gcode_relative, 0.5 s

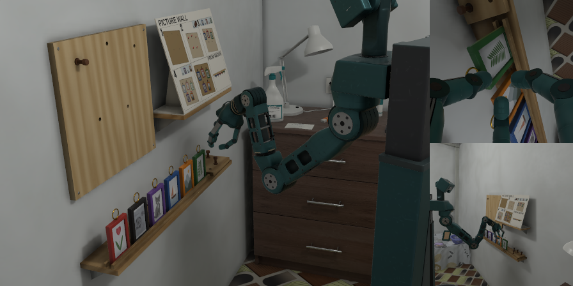R 591 40 918, 44 23 -87, -85 42 -32, 26, tips 0 -21 152, 18 11 152, -19 11 153. Base. Camera -629 1132 1473, 71 -63 -32, -67 -74 -4

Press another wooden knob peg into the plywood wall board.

G91 G1 X77.6 Y-77.2 Z-51.7 A-6.2 B9.2 C1.2 S26.1
